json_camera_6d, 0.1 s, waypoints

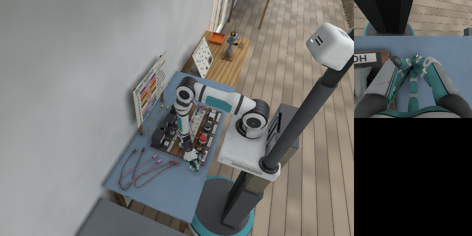R 127 341 1509, 32 88 35, -93 35 -3, 7, tips 0 -11 145, 10 -4 145, 6 8 145, -6 12 146, -11 -6 146. Base. Camera 2196, 4 -65 -76
{"arm": {"position": [0.127, 0.341, 1.509], "rotation": [0.149, 0.322, -0.935, -0.935, 0.354, -0.027], "gripper": 0.007, "thumb": [0.000, -0.011, 0.145], "index": [0.010, -0.004, 0.145], "middle": [0.006, 0.008, 0.145], "ring": [-0.006, 0.012, 0.146], "little": [-0.011, -0.006, 0.146]}, "base": [0.000, 0.000, 0.000]}

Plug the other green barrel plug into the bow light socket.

{"arm": {"position": [0.127, 0.328, 1.505], "rotation": [-0.092, 0.589, -0.803, -0.972, 0.122, 0.201], "gripper": 0.000, "thumb": [0.000, -0.008, 0.143], "index": [0.005, -0.002, 0.142], "middle": [0.003, 0.004, 0.142], "ring": [-0.003, 0.005, 0.142], "little": [-0.005, -0.001, 0.142]}, "base": [0.000, 0.000, 0.000]}
